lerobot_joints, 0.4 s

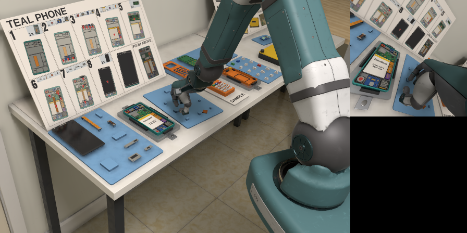R joints 86 36 121 -14 0, 111 -514 845, 0 0 -100, 7 -100 0, 10, tips 18 29 107, 17 65 108, 6 43 74. Torso joints 628. Base. Camera 522 364 1507, -34 -74 -58, -93 37 7
{"j1.pos": 86.1, "j2.pos": 35.9, "j3.pos": 121.1, "j4.pos": -14.0, "j5.pos": 0.1, "grip.pos": 10, "thumb_x.pos": 17.7, "thumb_y.pos": 29.5, "thumb_z.pos": 106.7, "index_x.pos": 17.5, "index_y.pos": 64.8, "index_z.pos": 107.9, "middle_x.pos": 6.3, "middle_y.pos": 43.4, "middle_z.pos": 74.0, "t1.pos": 628.5, "forward.pos": 0.0, "left.pos": 0.0, "turn_left.pos": 0.0}

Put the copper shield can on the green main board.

{"j1.pos": 86.2, "j2.pos": 36.0, "j3.pos": 121.0, "j4.pos": -14.0, "j5.pos": 0.0, "grip.pos": 10, "thumb_x.pos": 17.7, "thumb_y.pos": 29.6, "thumb_z.pos": 106.6, "index_x.pos": 17.1, "index_y.pos": 64.7, "index_z.pos": 107.7, "middle_x.pos": 6.3, "middle_y.pos": 43.5, "middle_z.pos": 73.8, "t1.pos": 628.5, "forward.pos": 90.8, "left.pos": -8.1, "turn_left.pos": -10.7}
